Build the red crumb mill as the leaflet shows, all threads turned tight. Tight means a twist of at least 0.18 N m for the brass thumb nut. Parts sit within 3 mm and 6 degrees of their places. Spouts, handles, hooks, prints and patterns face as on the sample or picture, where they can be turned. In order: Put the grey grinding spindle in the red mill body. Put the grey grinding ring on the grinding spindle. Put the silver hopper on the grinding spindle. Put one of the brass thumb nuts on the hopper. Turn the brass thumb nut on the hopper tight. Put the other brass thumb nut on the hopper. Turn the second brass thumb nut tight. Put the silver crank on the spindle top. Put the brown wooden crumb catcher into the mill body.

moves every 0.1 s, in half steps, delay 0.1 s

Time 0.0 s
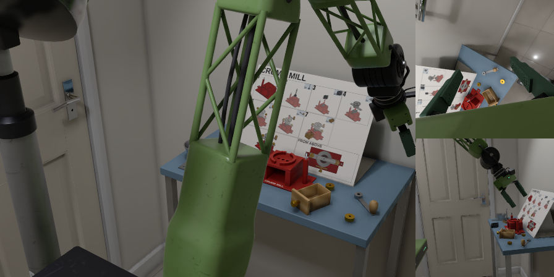C527 R614645529542584535511533406104e525519442

hold
B497500502
B488500507
B475500513
B463500519
B454501524
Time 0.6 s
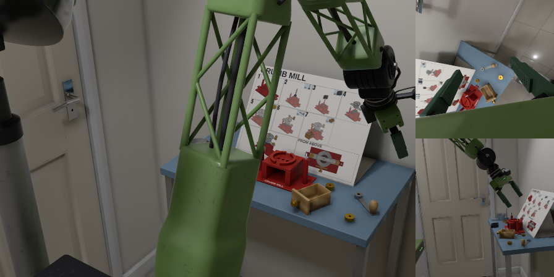C527 R606645527541584536514533407104e521519439

B447502528
B442503530
B441505531
B443506531
B447507529
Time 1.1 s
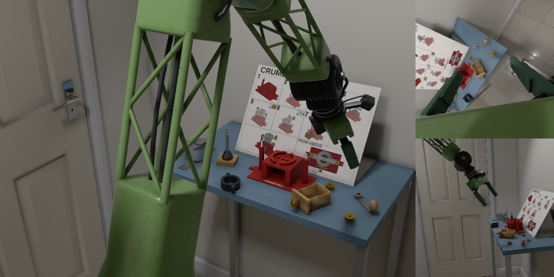C527 R572645515537584540524533409104e498519419

B453508525
B462507520
B473505515
B485503509
hold
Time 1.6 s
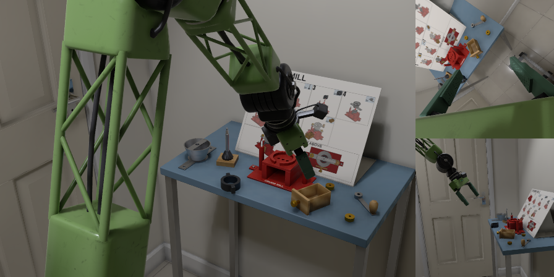C527 R547645506534584543532533411104e480519402

hold
R496504516 B500500500
R490508532501502502500
R484516554502506506500
R480522574501510512500
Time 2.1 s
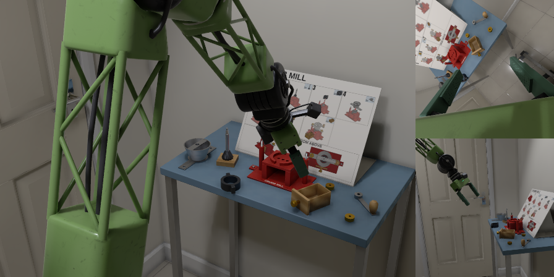C527 R545646510533584543530534411104e479520404

R472526589502516520500
R469528594503524530500
R466530599504528536500
R465528602505530538460
R464528600505532540460
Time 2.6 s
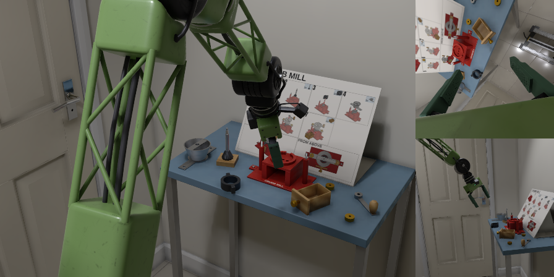C527 R537654536520590539502540408104e484528424

R466528599506534542460
R467528601506532542460
R465526602507532540460
R465526602507534540462
R467526601506534542500
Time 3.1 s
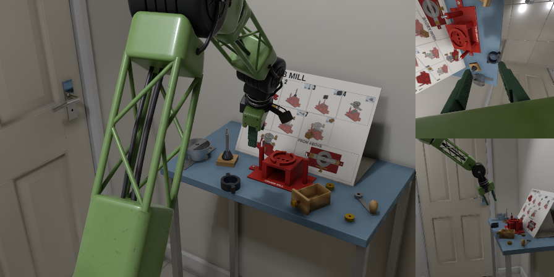C527 R527661563497591541458536417047e490540446

R467528603506532542500
R467526603505532540500
R467524603505532540500
R469526603507532540500
R471528602506530536500
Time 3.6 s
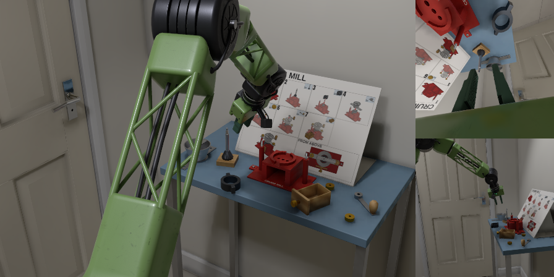C527 R518668592477584548425516436030e495556466

R472528599505526532500
R475530588504518522500
R479528573503510512500
R485524550
R494522529502502501500
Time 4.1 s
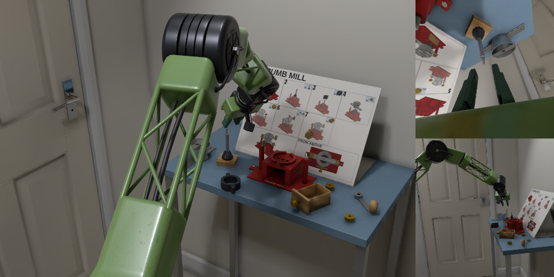C527 R511676616469577555413500451030e497573483

R497512511
hold
hold
hold
R499512502
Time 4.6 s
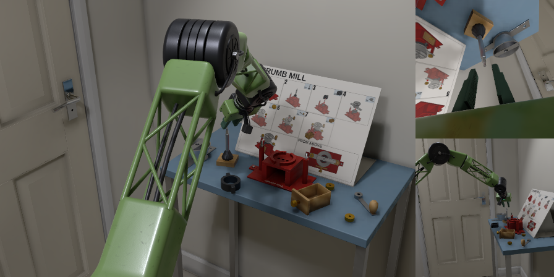C527 R510678618469577556413500451030e497576486

R495528506
R493546510
R491556513
R492558515
R493550512
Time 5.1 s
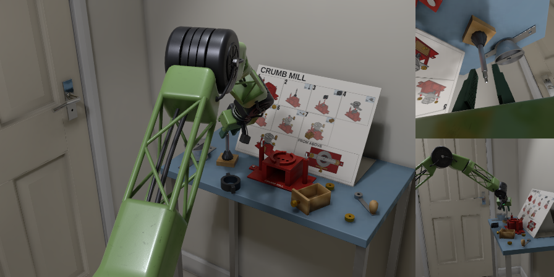C527 R508689620469577556413500451030e497581490

R496538509
R498526507
R499512502
hold
hold
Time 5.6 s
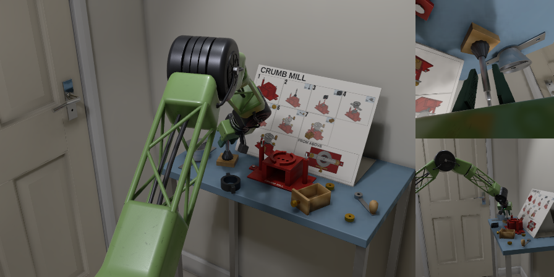C527 R507697622469577556413500451030e497586494

R500500500500500500470
hold
hold
hold
hold
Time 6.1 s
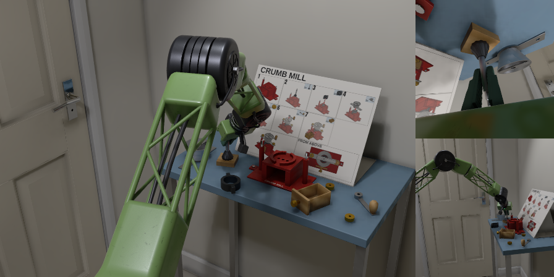C527 R507696622469577556413500451012e497586494

hold
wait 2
R500486500
R500468500
R503446497
R509430495500502500500
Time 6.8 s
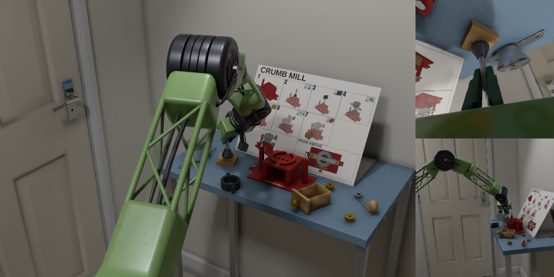C527 R507693622469577556413500451011e497585493

R523418487500508500500
R539418476500512500500
R555426467500516500500
R568442460500518500500
R578458455500518500500
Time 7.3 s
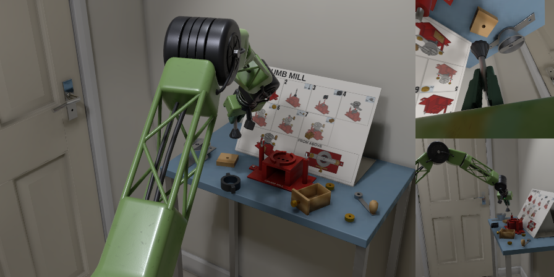C527 R516673618474577559409500459011e498573483

R584468451500518500500
R586482450500518500500
R586494450500518500500
R584516451500516500500
R575534456500514500500
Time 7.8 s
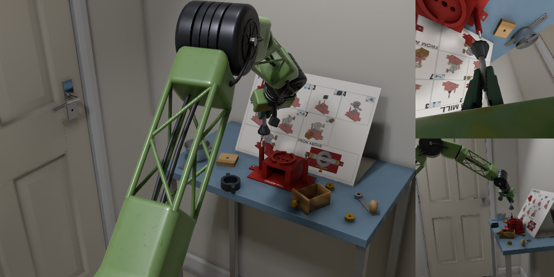C527 R539666604484576562403500475011e505565471

R551548469500510500500
R528556482500506500500
R510548493
R503532497
R499512498
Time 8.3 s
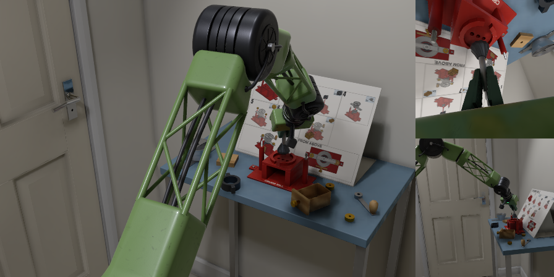C527 R551679597489576564401500483011e512567471

hold
hold
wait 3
R498498501
hold
hold
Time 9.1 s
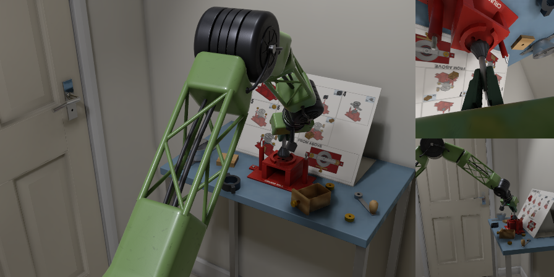C527 R551680597489576564401500483011e513568471

hold
R500502500
R500506500
R500508500499498498500
R500508500
R500510500
